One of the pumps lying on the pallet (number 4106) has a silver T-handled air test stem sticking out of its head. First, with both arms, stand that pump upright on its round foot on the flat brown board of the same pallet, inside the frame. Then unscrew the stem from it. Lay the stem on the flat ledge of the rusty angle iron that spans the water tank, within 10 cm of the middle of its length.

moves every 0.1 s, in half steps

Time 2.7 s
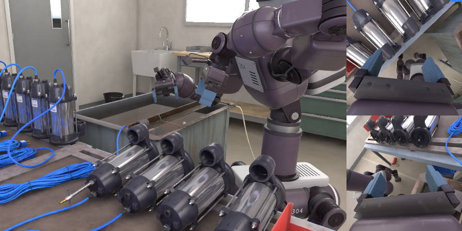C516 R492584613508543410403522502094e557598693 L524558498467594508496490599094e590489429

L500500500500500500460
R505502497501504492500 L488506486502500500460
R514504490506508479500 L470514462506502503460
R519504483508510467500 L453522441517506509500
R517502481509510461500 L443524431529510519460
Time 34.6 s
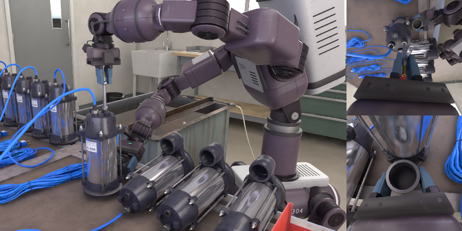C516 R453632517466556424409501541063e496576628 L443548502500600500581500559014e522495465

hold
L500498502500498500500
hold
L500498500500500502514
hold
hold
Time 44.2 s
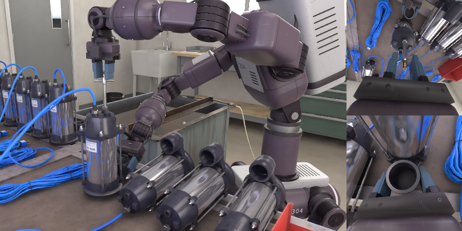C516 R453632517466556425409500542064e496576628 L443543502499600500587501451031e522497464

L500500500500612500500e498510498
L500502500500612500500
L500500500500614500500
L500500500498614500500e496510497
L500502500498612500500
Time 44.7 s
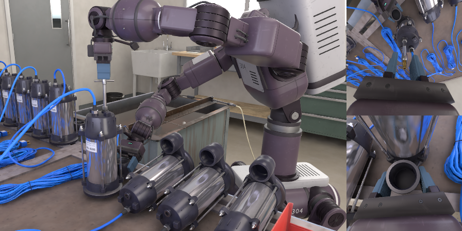C516 R453632517466556425409500542064e496576628 L443543502500600500504500400031e521500463

L500498500500612500500
L500498498500612498500e498506500
L500500500498612500500
L500500502498612500500
L500500500500612500500e498508500
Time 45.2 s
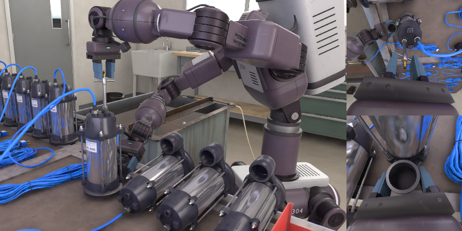C516 R453632517466556425409500542064e496577628 L443543502500600500418500443031e521502463

L500500500500612500500
L500500500500612500500
L500502500498612500500e498508500
L498504500498612500500
L500498502500608500500
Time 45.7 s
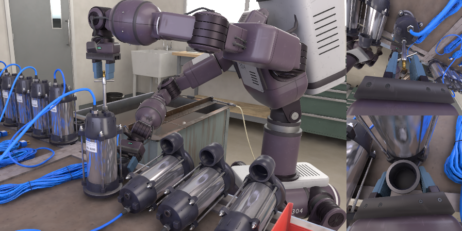C516 R453632517466556425409500542064e496576628 L443543502499600500408500540031e521505463

L500500500500598498500e498504500
L500502500500570500500
L500502500500532500500
L500506500500508500500
L500516500
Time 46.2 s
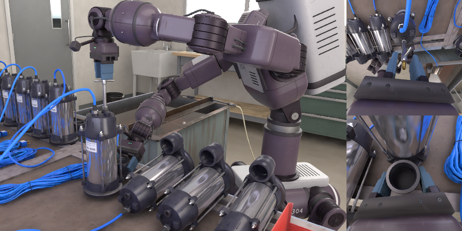C516 R453632517466556425409500542064e496577628 L443544502500600500439500579031e520506462

L500520500
L500518500
L500510500
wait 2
L500500500500500500470
hold
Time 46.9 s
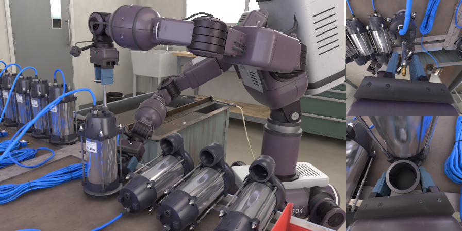C516 R453632517466556425409500542064e496577628 L443547502500600500439500579031e520507462

hold
hold
hold
hold
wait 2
L500500500500492500500
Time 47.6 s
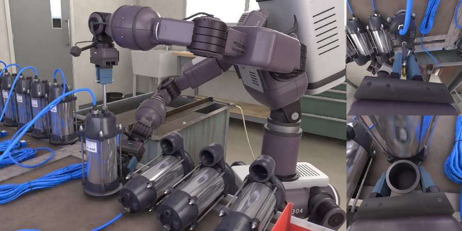C516 R453632517466556425409500542064e496577628 L443547502500600500439500579014e520507462

L500500500500460500500
L500500500500426500500e502492502
L498500500500404500500
L498500500500394500500
L500500500500388500500e502490500
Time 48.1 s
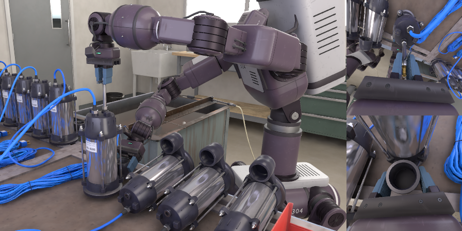C516 R453632517466556425409500542064e496576628 L443547502500600500404500526014e520506462

L500500500500388502500
L500498500500388502500
L498498500500388500500e502490502
L500498500500386500500
L500498500500386502500
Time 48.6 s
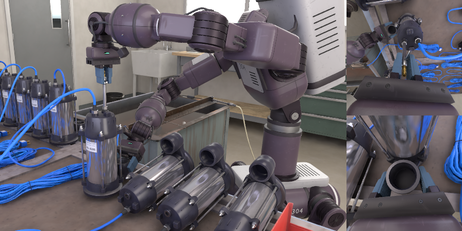C516 R453632517466556425409500542064e496577628 L443547502500600500427500432014e521504463

L500498500500388502500e504488503
L500498500500388500500
L500498502500388500500
L500498500500388502500e502486502
L500498500500388502500
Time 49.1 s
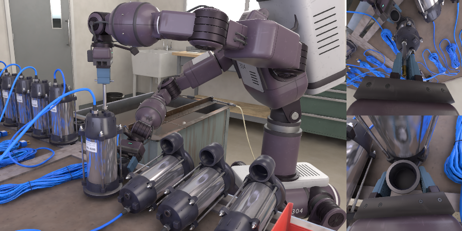C516 R453632517466556425409500542064e496576628 L443547502500600500519500402014e521501463

L500498500500386500500
L500498500502386500500e502488502
L500498502502388500500
L500498502500388500500
L500498502500388500500e503486505
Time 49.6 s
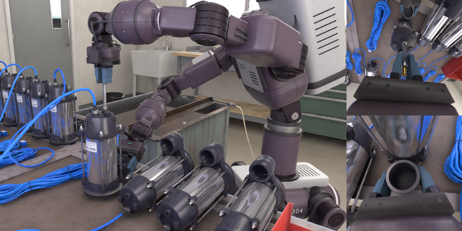C516 R452632517466556425409500542064e496577628 L443547502500600500594500465014e521499464

L500498500500388502500
L500498500502390502500
L500500500502398500500e504488503
L500500500502414500500
L500494500500448500500
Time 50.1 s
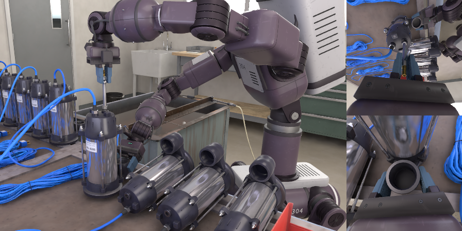C516 R452632517466556425409500542064e496577628 L443547502500600500584500554014e522495465

L500494500
hold
hold
hold
R500500500500500500520 L500488500
L500478500
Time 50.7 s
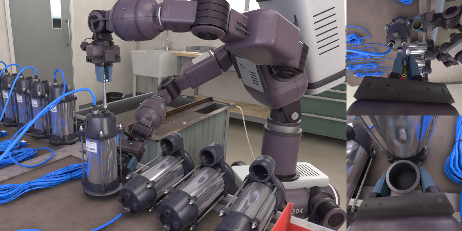C516 R452632517466556425409500542064e496577628 L443545502500600500580500561014e522495465

L499476508502510502500
R501498504 L499486518502522502500
R509482520 L498498534506536503500
R517464541 L498510550508550503500e490508510
R519450558498500502500 L497520566509560506500e487514514
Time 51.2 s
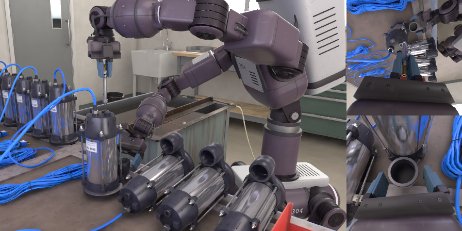C516 R454628521466556425409500542084e496577634 L443543509498600504592500539014e521495467

R517444570496498501500 L497530577510568510500e481522517
R504440584489492502500 L498540583510574510500e479530519
R492438596483488505500 L499544589512578510500e476536524
R486438605474486508500 L500548595512580512500e475540528
R486436607466482510500 L502548596512580512500e474542532
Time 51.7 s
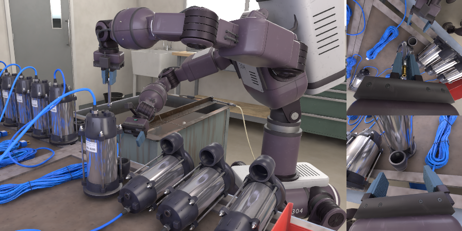C516 R455612544469545417407501536084e496566660 L442553531496599516596508474014e515503473

R489438610461480512500 L506548594512580512500e472546536
R491440612460480511500 L507552592514580511500e473550538
R498444609460482511500 L507546588516578511500
R503446602462486510500 L510540585516574513500
R508456595468494507500 L511540577514568513500
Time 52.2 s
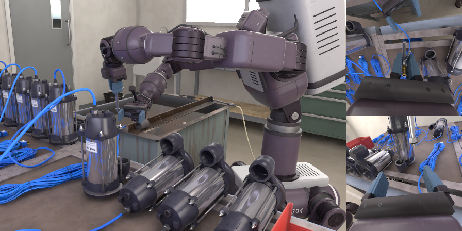C516 R454597572479511403402500521084e501550682 L445565554502595530555524420014e509516483

R510466587477500504500e544494562 L510540571514562511500
R507472576487508504500e545492558 L509534564514556511500
R503474567496514501500e540482551 L510530561514552511500
R493476556502514498500e530472540 L509526554512546510500
R488484545507508497500e520472528 L508526548510538510500
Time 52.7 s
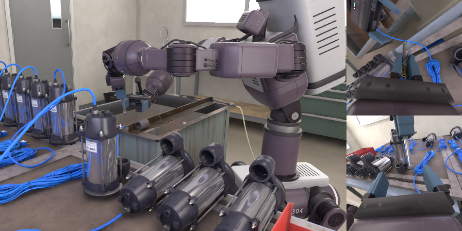C516 R455589591472501404404500528084e511545696 L447574571511591539508538408014e505527493

R490490525506504499500e510480514 L505524541506530511500
L506522534503524509500
L505510519501514504500
L501504506502504502500
L500500500
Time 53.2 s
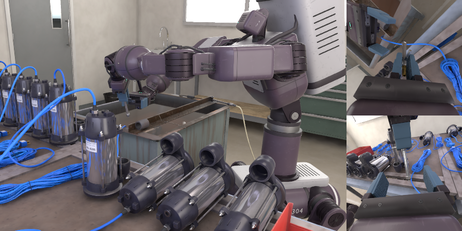C516 R454588594470504405405499530084e513543698 L448578578512591540489541410014e504530498

hold
hold
hold
hold
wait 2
R492504486500500500460
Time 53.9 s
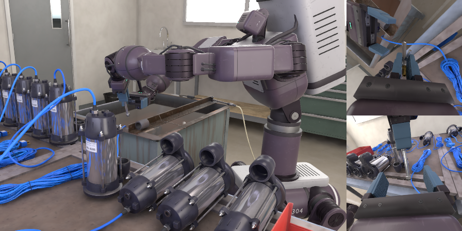C516 R454588594470504405405499530084e513543698 L448578578512591540489542410014e504530498

R484506473500502502460
R482508462502502502460
R482506462 L500500500
R486502465500502500500
R489502470500502500460
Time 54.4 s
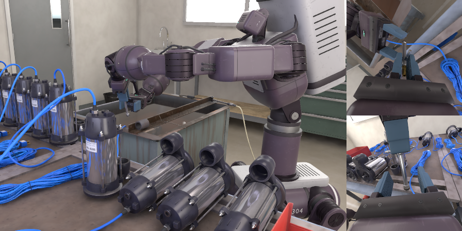C516 R449589585469504405405498531053e508548692 L448578578512591540489542410014e504530498

R494502477
R494500485
R497500493
hold
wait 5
R502498500
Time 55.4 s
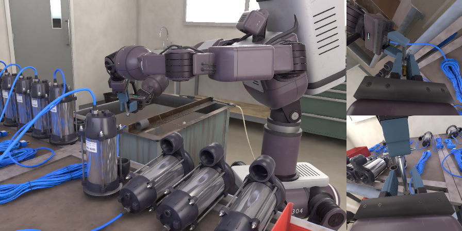C516 R448590582469504405405498531034e507549690 L448578578512591540489542410014e504530498

hold
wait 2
R500502502500500500466
hold
R500500500
hold
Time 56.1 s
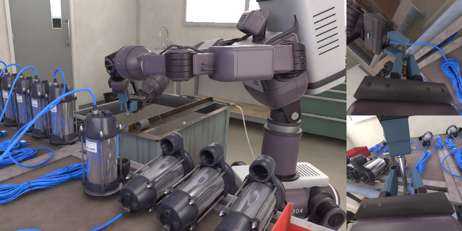C516 R448590582469504405405498531032e507549690 L448578578512591540489542410014e504530498

hold
hold
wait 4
L500500500500500500531
hold
hold
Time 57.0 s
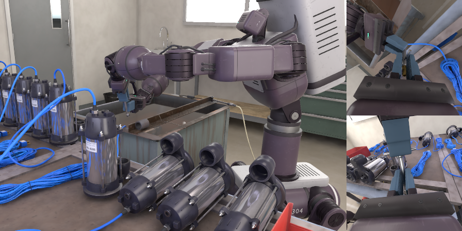C516 R448589582469504405405498531010e507549690 L448578578512591540489541410014e504530498

hold
hold
hold
hold
hold
L499492496
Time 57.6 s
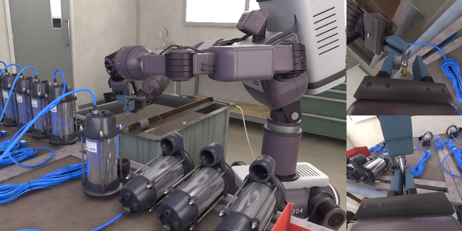C516 R448590582469504405405498531010e507549690 L448578578512591540489541410045e504530498

L497480491
L496464485
L495454481e502470488
R504510511502500500500 L492450476e502466488
R513526529504502499500 L493454479
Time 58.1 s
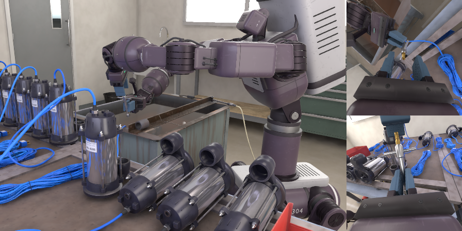C516 R449591584468505405405498531010e507549690 L447568574512591540489541410045e505524496

R527534553508504499500 L495462483
R541524572514506498500 L496470487
R554510588516506499500 L497478491
R562504600518508499500
R567508609519510497500
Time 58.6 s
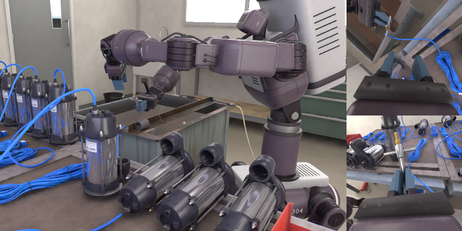C516 R462595605463519409407494537010e520542704 L446562571512591540489541410045e505521494

R568510613519510495500
R568510613521510493500
R568514613522510492500
R570518613522510490500
R570522615524510488500
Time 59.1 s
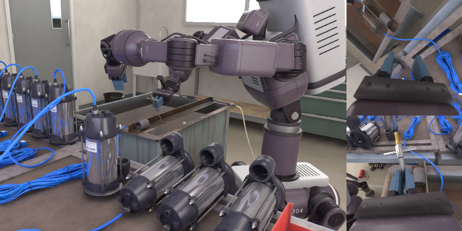C516 R480599635457539419411493544010e539521717 L446562571512591540489541410045e505521494

R568524615527510486500
R568526615529508485500
R568530615530508481500
R567532617532508479500
R567534619532506479500
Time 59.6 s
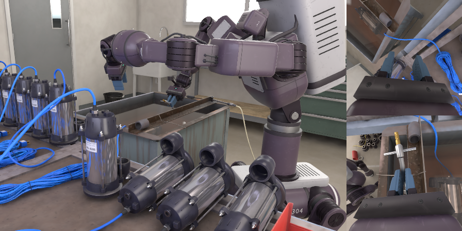C516 R498606665460566436413494549010e551501717 L446562571512591540489541410045e505521494

R567534621534506477500
R563534618534506477500
R560532612532504479500
R555530605530504481500
R551526596525504484500
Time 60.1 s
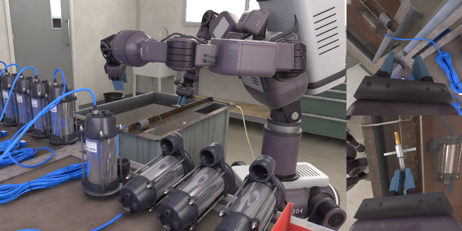C516 R514614694472587459414496551010e554491714 L446562571512591540489541410045e505521494

R544520585520502489500e489492492
R540518576515502492500
R534514565511502494500
R527512555509502495500
R518508538
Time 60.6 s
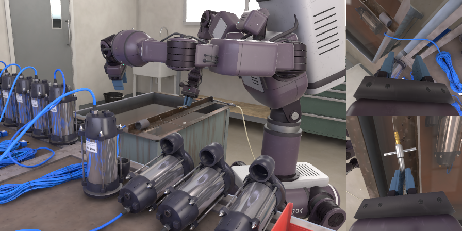C516 R523618711477592470415495552010e552491713 L446562571512591540489541410045e505521494

R508504515
R501500504
R500500500
hold
R500506500
R500514498
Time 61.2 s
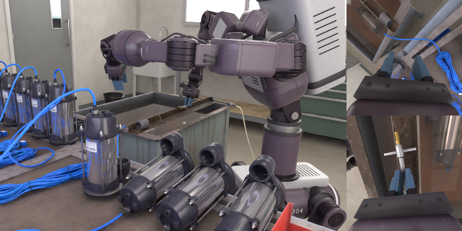C516 R524619713477593470415495552010e552492714 L446562571512591540489541410045e505521494

R500522498
R500524500
R500522500
R500518500
R500510500
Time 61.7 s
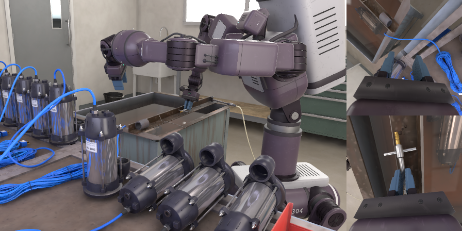C516 R524624712477592470415495552010e552497716 L446562571512591540489541410045e505521494

R500504500
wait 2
R500502500
R500506500
R500508500
R500508500
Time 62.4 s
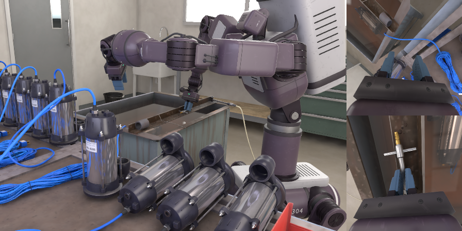C516 R524626712477592470415495552010e552498716 L446562571512591540489541410045e505521494

R500508500
R500508500
R500510500
R500500500
hold
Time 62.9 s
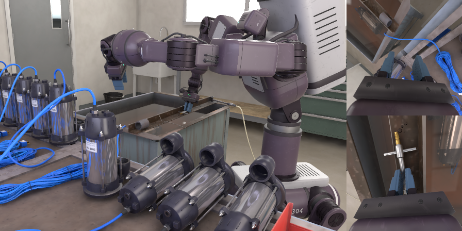C516 R524627712477593470415495552010e552500717 L446562571512591540489541410045e505521494

hold
hold
hold
hold
R500500500500500500512
hold
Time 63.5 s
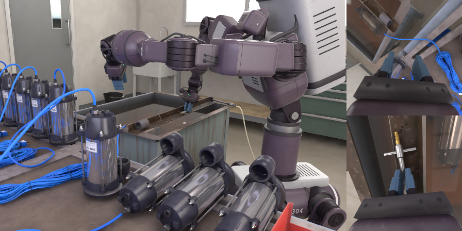C516 R524627712477593470415495552010e552500717 L446562571512591540489541410045e505521494

hold
hold
hold
hold
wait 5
R500496500
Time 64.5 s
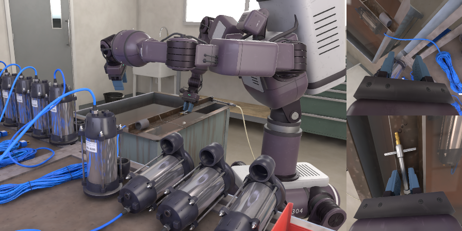C516 R524627712477592470415495552022e552500717 L446562571512591540489541410045e505521494

R500488500
R500470502
R502454502
R507434507
R510420512
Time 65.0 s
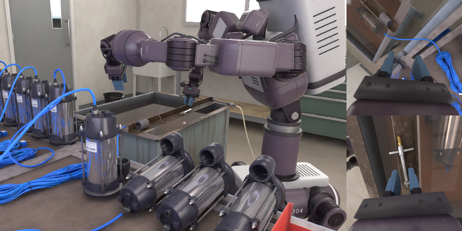C516 R525615713477593470415495552022e552491713 L446562571512591540489541410045e505521494

R512418514
R512426514
R510444512500500500500
R507460509
R503478505
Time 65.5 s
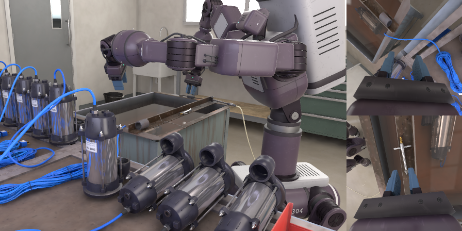C516 R527599716477593470415495552022e552476704 L446562571512591540489541410045e505521494

R502490502
Re506500501
hold
hold
hold
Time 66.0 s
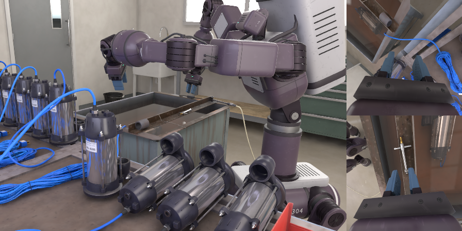C516 R527599716477593470415495552022e553475704 L446562571512591540489541410045e505521494

hold
hold
hold
hold
hold
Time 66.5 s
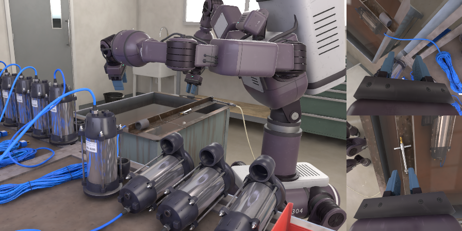C516 R527599716477593470415495552022e553475704 L446562571512591540489541410045e505521494

done
